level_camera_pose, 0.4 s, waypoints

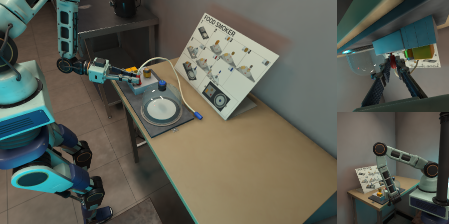R -125 504 654, 98 18 -5, 5 0 100, 17. Base. Camera 586, 3 74 67, 100 -4 0
R469626413598518495505500600017 B500500500

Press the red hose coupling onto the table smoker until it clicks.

R469630413598519495505500600000
